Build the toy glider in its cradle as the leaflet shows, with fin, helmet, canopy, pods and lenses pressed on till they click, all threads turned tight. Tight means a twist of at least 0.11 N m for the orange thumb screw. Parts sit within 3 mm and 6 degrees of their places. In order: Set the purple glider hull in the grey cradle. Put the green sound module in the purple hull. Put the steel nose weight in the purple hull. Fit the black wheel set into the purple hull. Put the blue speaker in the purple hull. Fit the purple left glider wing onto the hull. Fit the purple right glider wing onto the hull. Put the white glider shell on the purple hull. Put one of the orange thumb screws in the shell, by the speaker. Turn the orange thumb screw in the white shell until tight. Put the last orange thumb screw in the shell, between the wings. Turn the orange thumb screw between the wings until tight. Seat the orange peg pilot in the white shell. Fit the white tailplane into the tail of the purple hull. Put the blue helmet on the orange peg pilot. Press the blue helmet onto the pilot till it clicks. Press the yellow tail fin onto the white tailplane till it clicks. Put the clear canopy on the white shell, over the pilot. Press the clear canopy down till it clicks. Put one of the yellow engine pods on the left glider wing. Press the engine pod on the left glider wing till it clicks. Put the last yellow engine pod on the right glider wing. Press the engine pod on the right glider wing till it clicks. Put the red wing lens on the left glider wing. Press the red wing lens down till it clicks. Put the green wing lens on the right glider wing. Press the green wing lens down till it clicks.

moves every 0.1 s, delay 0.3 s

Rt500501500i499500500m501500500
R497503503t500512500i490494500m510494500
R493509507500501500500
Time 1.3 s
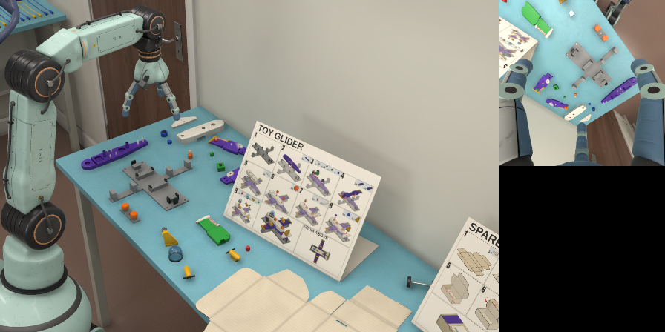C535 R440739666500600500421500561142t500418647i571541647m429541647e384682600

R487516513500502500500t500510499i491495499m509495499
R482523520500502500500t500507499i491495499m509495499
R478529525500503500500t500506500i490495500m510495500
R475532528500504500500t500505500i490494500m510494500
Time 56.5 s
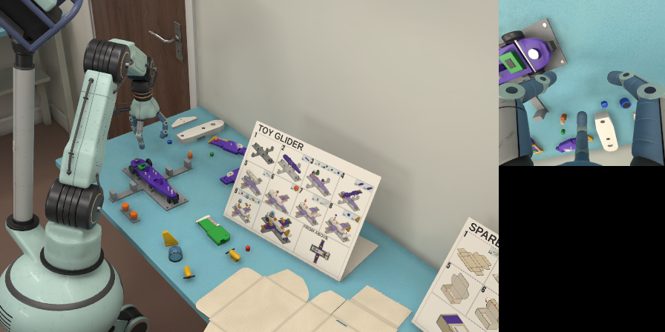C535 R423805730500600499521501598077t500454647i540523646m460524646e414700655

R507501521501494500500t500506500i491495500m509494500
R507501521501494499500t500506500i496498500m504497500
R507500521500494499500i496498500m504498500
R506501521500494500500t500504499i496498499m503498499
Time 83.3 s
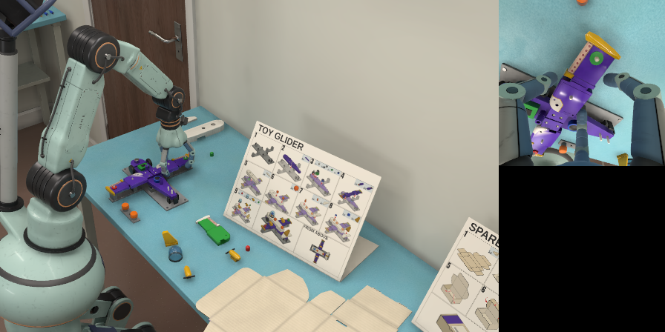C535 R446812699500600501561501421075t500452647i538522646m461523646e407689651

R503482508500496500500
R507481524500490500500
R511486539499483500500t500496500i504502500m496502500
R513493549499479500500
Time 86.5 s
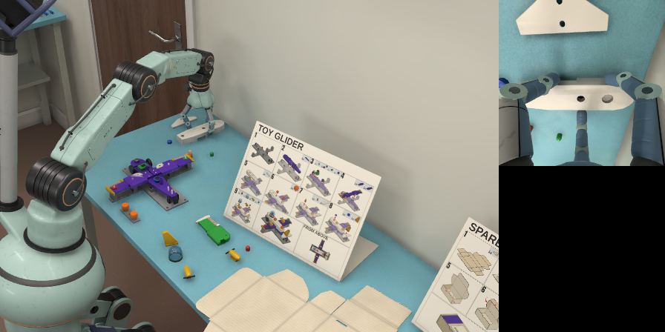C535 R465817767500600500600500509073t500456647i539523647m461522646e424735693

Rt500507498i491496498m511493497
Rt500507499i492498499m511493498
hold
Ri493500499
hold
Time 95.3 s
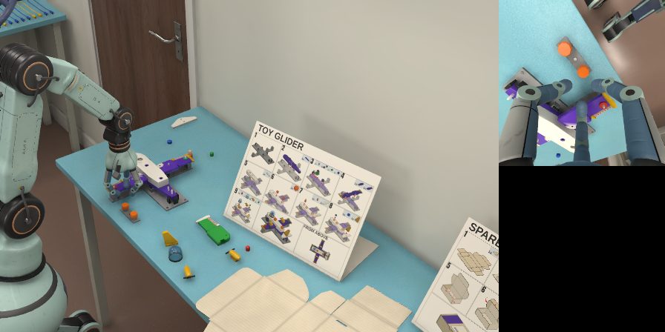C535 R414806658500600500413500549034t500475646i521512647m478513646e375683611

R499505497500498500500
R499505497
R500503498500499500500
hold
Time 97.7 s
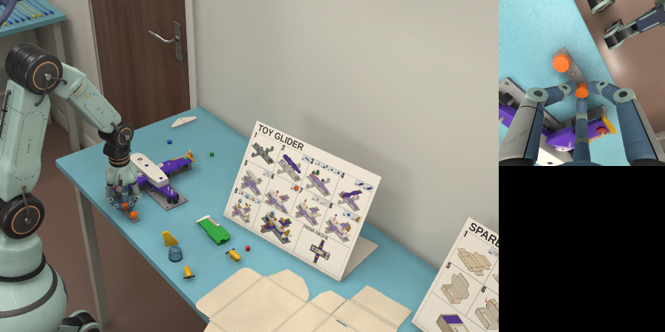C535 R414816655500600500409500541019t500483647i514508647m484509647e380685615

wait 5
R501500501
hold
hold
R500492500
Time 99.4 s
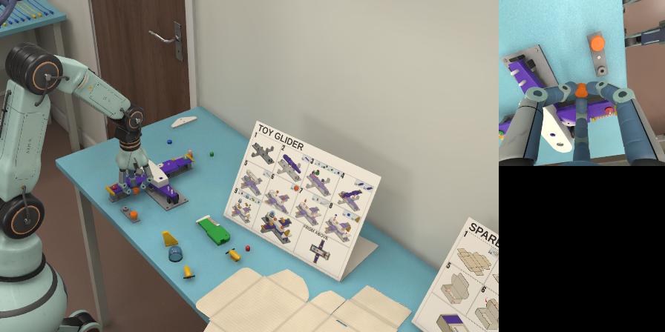C535 R423806664500600500400500510016t500483646i514508647m485508646e381685616

R515501513501485500500i488494493
R507502506501493499500i493497497
R502501502500498499500t500497504i503503505m496503505
Rt500498504i502502505m497502505
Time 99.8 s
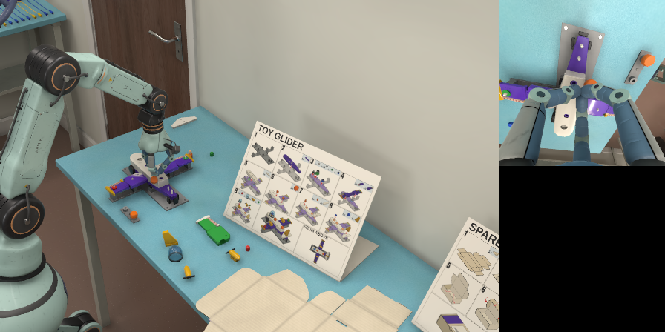C535 R437801676499600499407499463000t500491643i506502642m493504641e388690624

Rt500500503i500501503
Rt500504501i497498501m502499501
Rt500505500i496498500m504498500
Rt500506500m505497500
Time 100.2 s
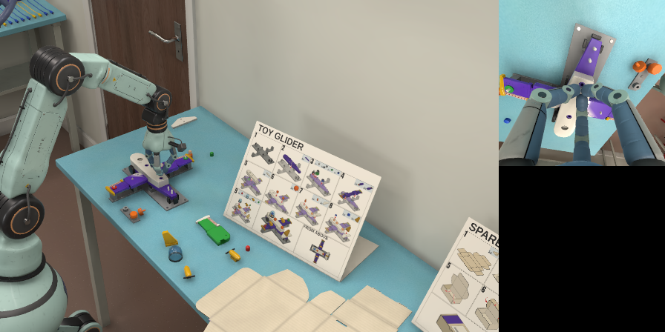C535 R439802678500600500410500457005t500489646i508504646m491505646e390691625

Rm505497500
R500499500500502500500t500505497i493496496m505497497
Rt500505497i494496497m505497497
R500499499t500505497
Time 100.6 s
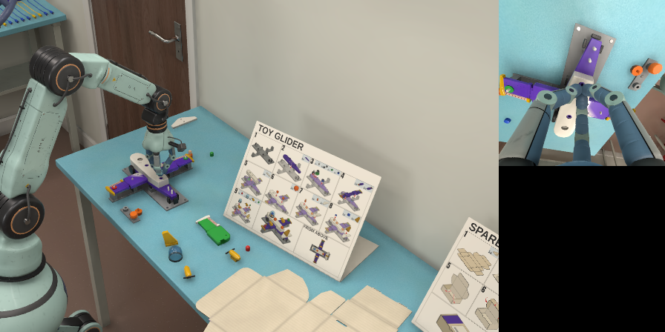C535 R439802678500600500410500457000t500492648i506504648m492505647e390691625

Rt500506497i493495496m506496496
Rm506496497
hold
R499497499500504500500
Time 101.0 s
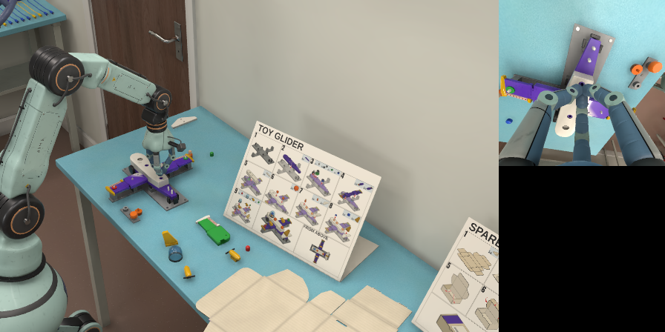C535 R439801678500600500409500458000t500493647i506504648m493504647e390691625

R497494497500511500500
R495495493500524500500t500502498i497498497m503498497
R493499490500538500500t500492499i506503499m494503499
R492503487500547500500t500483499i515508499m487508499
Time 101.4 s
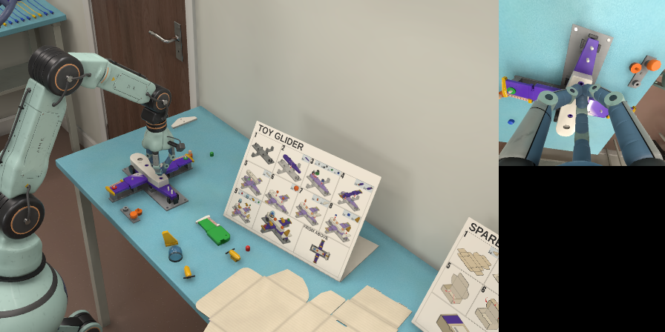C535 R439800677500600500407500463000t500493647i506504648m493504648e389691625

R491506485500552500500t500483500i516509500m486509500
R491506485500554500500
R491507485500555500500
R491507486500554500500i502501500
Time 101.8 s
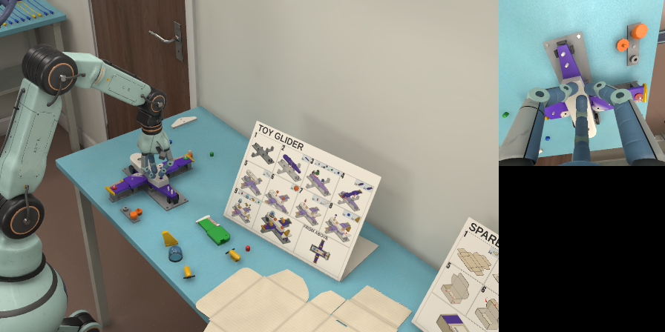C535 R436800673500600500401500511011t500485646i511506647m488506646e387689622

R490507486500555500500
R490507485500555500500
R491507485500555500500
R491506486500555500500
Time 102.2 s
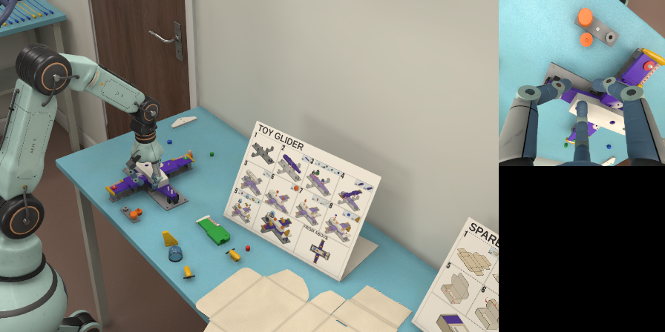C535 R431804666500600500449500586035t500474647i522513647m478513647e384687619

R491507486500555500500
R491507486500551501500
R492508487500547500500
R494509490500537500500
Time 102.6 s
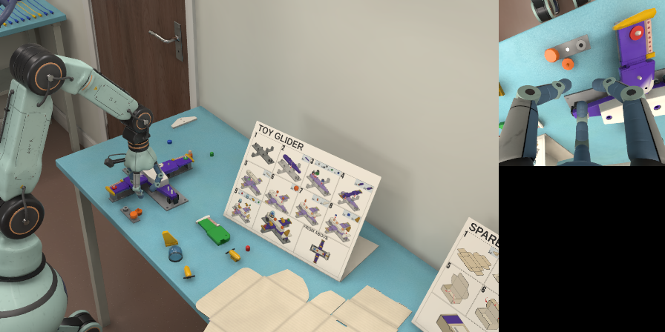C535 R427807660501600500529500596035t500474647i522513647m478513647e382685616

R496510493500525500500
R498507496500513500500
R499503499500505500500
hold
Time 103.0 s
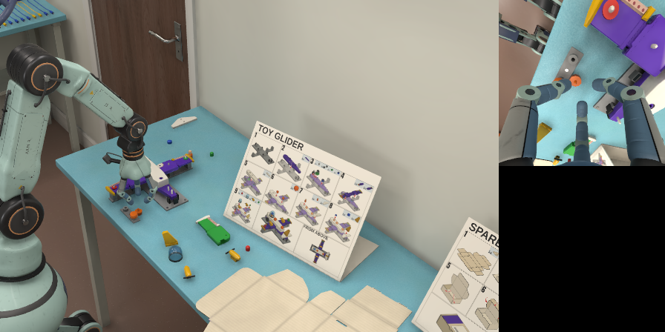C535 R424810654500600500580500560035t500474647i522513647m478513647e380685614

hold
R500507500500501500500
R500513500500502500500
R500515500
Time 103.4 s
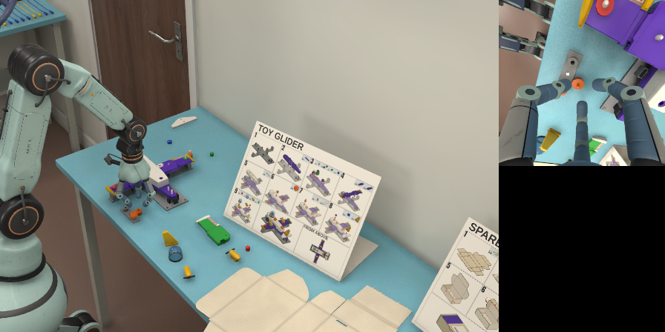C535 R424812654500600500585500553035t500474647i522513647m478513647e381685615

R499514500
hold
R500502500
hold
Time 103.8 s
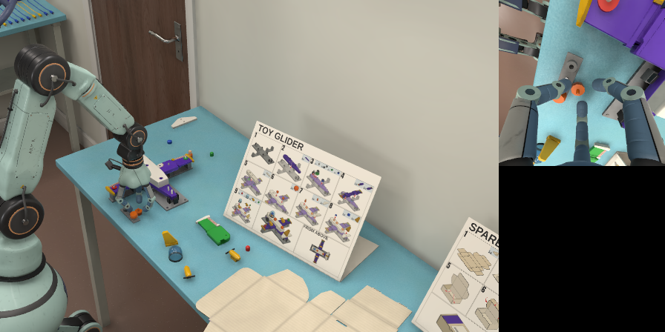C535 R423817654500600500586500552035t500474647i522513647m478513647e384686617

Rt500506500i495497500m504497500
hold
Rt500506500i495497500m504497500
Rt500506500i495497500m505497500
Rt500505500i495497500
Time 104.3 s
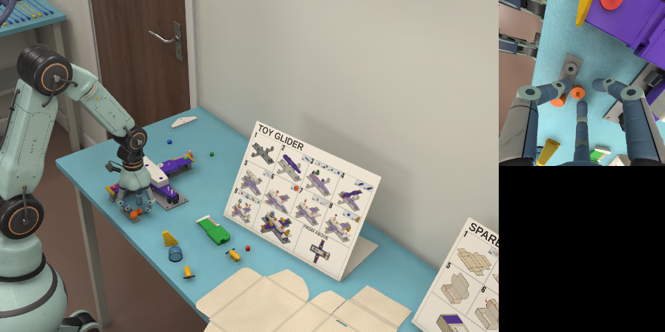C535 R423818654500600500586500552035t500474647i522513647m478513647e385687618

Rt500500499i495497500m500500499
Rt500499499i495497499m500500499
Ri495497499
Ri495497500
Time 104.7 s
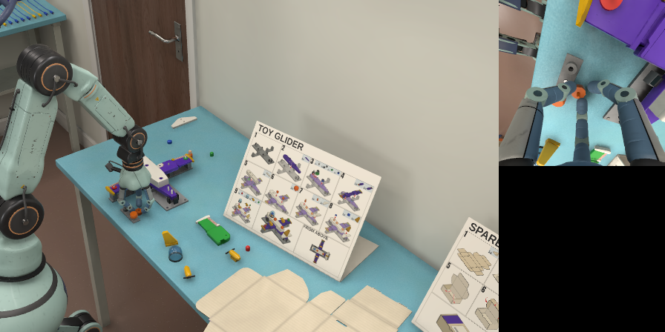C535 R423818654500600500586500552021t500482647i515509647m483510647e385687618

hold
Ri496497500
Rt500502499i497498498m503498499
Rt500503499i496498497m504497498
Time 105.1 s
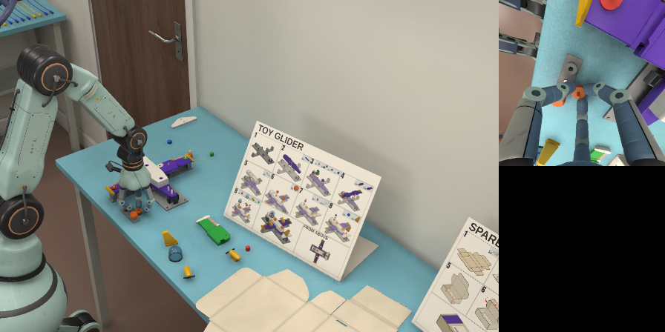C535 R423818654500600500586500552017t500481646i509506647m483511646e385687618

hold
Rt500503499
Rt500503499m503498499
Ri498499499m504497499
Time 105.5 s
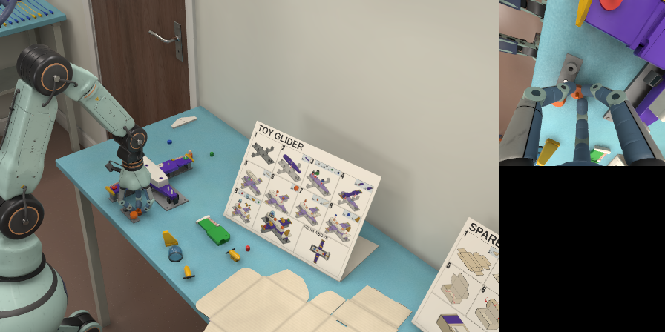C535 R423818654500600500586500552014t500482646i507504646m483510646e385687618

Rm503498499
Ri498499499m504497499
Ri500500499m503498499
Rt500497501i506504501m499500500
Rt500493501i513508502m495502500
Rt500492501i515509502m494503501
Rt500493500m494503501
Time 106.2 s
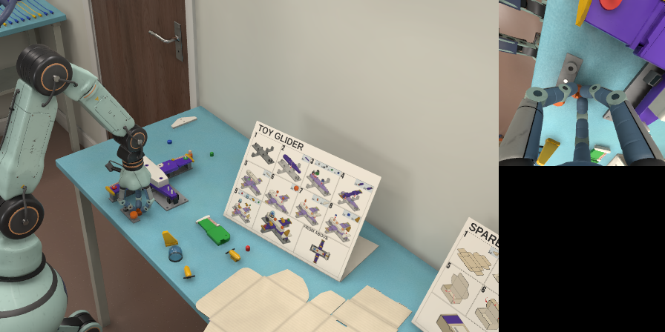C535 R423818654500600500586500552009t500485645i505503645m485509646e385687618

Rt500497501
Rt500499500
hold
R500501501499500500500
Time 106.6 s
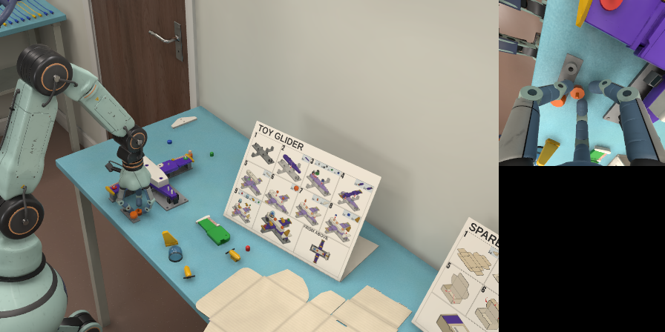C535 R423818654500600500586500552029t500477646i518511646m480512646e385687618

R500502501496500500500m500499500
R500503502495500500500
R500502502496500500500
R500502501497500500500
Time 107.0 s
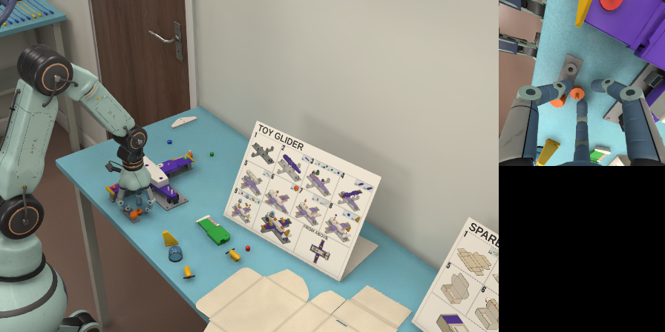C535 R423818654500600500586500552032t500476646i521512646m479513647e385687618

hold
Rt500500501
R501501500
Rt500504501i496498500m504498500
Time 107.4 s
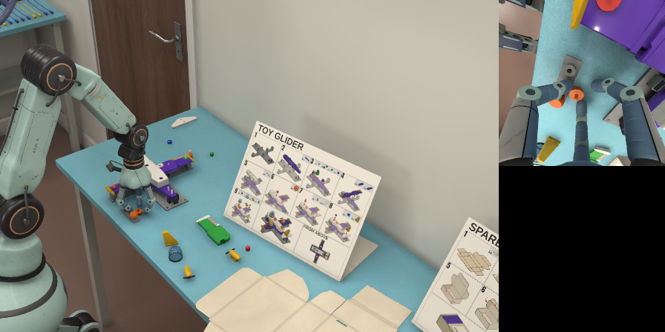C535 R423819654500600493586504551032t500476646i521512646m479512647e386688621

Rt500505500
Rt500505500i496498500m504498500
Rt500506500i496498500m505498500
Rt500501500i496498500m500500499
Ri496497500m499500499
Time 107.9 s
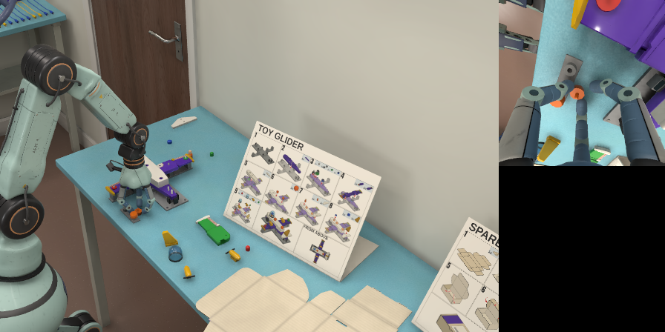C535 R423819654500600493586504551026t500479647i518511646m482510647e386688621

Ri496497500
Ri496497500
Ri496498500
Ri496498500
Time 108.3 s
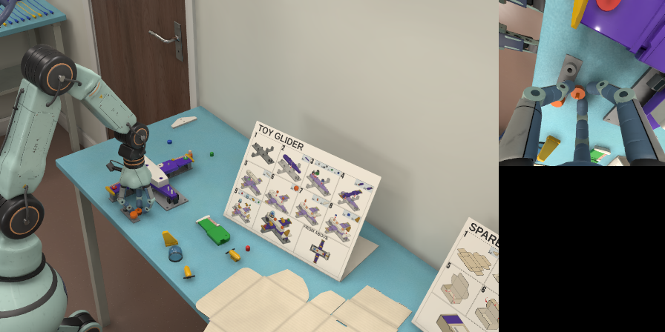C535 R423819654500600493586504551022t500479647i513508646m482511646e386688621

Ri496498500m499500500
Ri496497500
Rt500502499i499499499m501499500
Rt500505498i495497497m506497498
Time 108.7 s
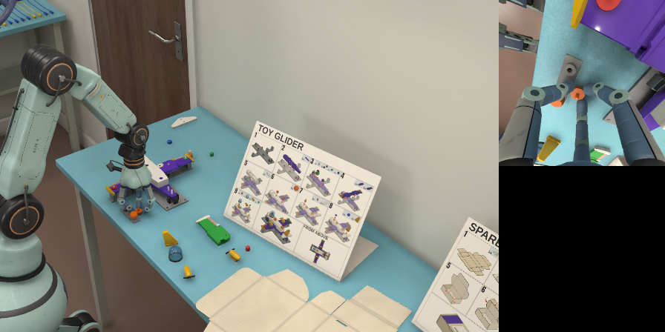C535 R423819654500600493586504551020t500479647i510506647m481511646e386688621

Rt500508497i493496495m509495496
hold
Rm507496497
hold
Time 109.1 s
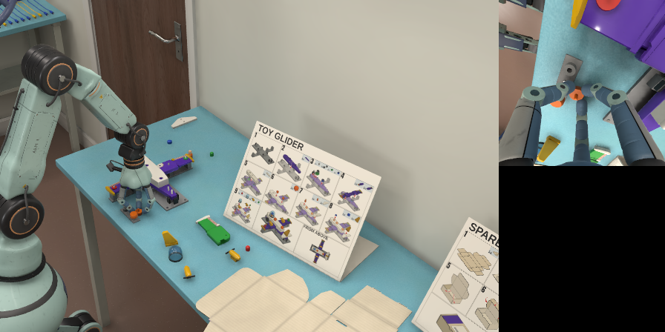C535 R423819654500600493586504551016t500481646i507504646m482511646e386688621

hold
R500495500
R500487500
R500480500t500502499m504497498
R499475501i499499500
